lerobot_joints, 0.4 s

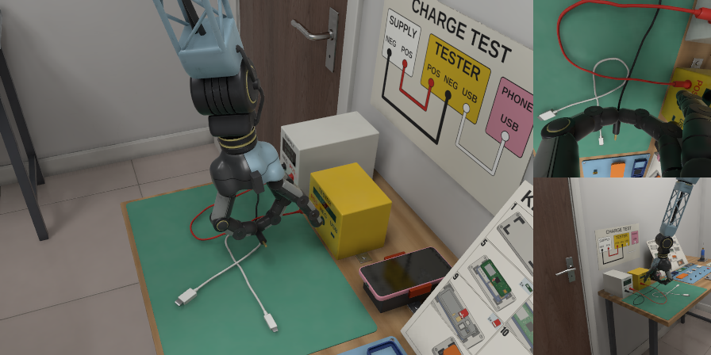R joints 3 39 14 125 -61 16 56, 621 62 67, 17 -7 -98, 97 17 15, 0, tips 0 -17 158, 30 97 176, 0 3 160, -30 95 176. Torso joints 563. Camera 480 -601 692, 18 78 -60, 97 -22 0
{"j1.pos": 2.6, "j2.pos": 39.0, "j3.pos": 13.6, "j4.pos": 124.5, "j5.pos": -60.5, "j6.pos": 16.0, "j7.pos": 56.1, "grip.pos": 0, "thumb_x.pos": 0.0, "thumb_y.pos": -16.9, "thumb_z.pos": 158.1, "index_x.pos": 30.3, "index_y.pos": 97.2, "index_z.pos": 175.7, "middle_x.pos": 0.0, "middle_y.pos": 2.7, "middle_z.pos": 160.3, "ring_x.pos": -30.3, "ring_y.pos": 94.6, "ring_z.pos": 176.2, "t1.pos": 562.8}

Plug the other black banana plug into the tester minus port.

{"j1.pos": 18.5, "j2.pos": 41.0, "j3.pos": 28.2, "j4.pos": 125.4, "j5.pos": -65.9, "j6.pos": 16.1, "j7.pos": 22.5, "grip.pos": 0, "thumb_x.pos": 0.0, "thumb_y.pos": -10.9, "thumb_z.pos": 154.7, "index_x.pos": 30.3, "index_y.pos": 97.4, "index_z.pos": 175.7, "middle_x.pos": 0.0, "middle_y.pos": -6.8, "middle_z.pos": 154.3, "ring_x.pos": -30.3, "ring_y.pos": 95.0, "ring_z.pos": 176.1, "t1.pos": 562.9}
